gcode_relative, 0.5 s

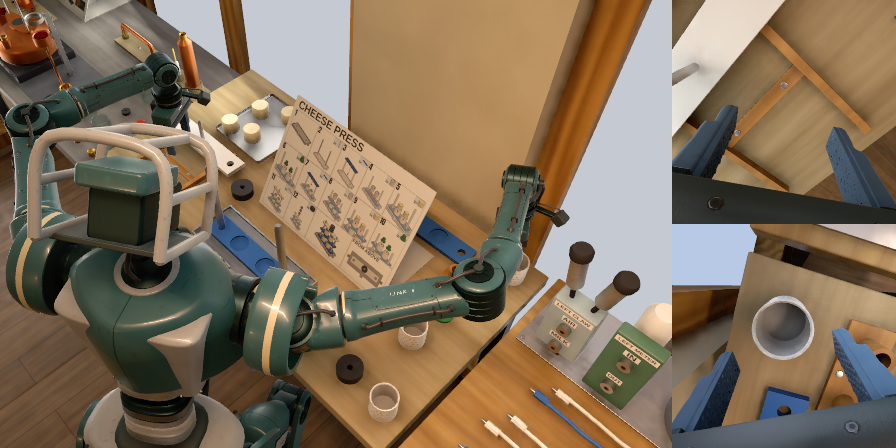R 463 -597 106, -1 -17 -98, -100 0 1, 76. L 553 245 132, -2 1 -100, -100 -1 2, 73. Base. Camera -423 -437 1213, 60 17 -78, 27 -96 0

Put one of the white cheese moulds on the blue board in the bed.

T1 G91 G1 X-0.3 Y-9.6 Z-42.9
T2 G91 G1 X0.0 Y0.5 Z-0.2
